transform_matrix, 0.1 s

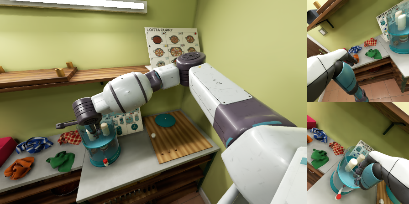R 655 -25 294, 0 0 -100, 99 -15 0, 0, tips 21 46 153, 33 65 155, 9 66 153. L 550 372 286, 0 0 -100, -100 0 0, 119, tips 21 13 152, 30 -130 154, 6 -130 154. Base. Head -33 31. Camera 118 -49 761, 72 -47 -52, -55 -84 0
right matrix: 0.152 0.988 0.000 0.655 0.988 -0.152 0.000 -0.025 0.000 0.000 -1.000 0.294; gripper: 0.000; thumb: 0.021 0.046 0.153; index: 0.033 0.065 0.155; middle: 0.009 0.066 0.153
left matrix: 0.001 -1.000 -0.001 0.550 -1.000 -0.001 -0.001 0.372 0.001 0.001 -1.000 0.286; gripper: 0.119; thumb: 0.021 0.013 0.152; index: 0.030 -0.130 0.154; middle: 0.006 -0.130 0.154
base: 0.000 0.000 0.000
head: -0.578 0.542

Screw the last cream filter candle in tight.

right matrix: 0.170 0.985 0.001 0.656 0.985 -0.170 0.001 -0.020 0.001 0.000 -1.000 0.294; thumb: 0.024 0.064 0.147; index: 0.031 0.055 0.151; middle: 0.008 0.061 0.151
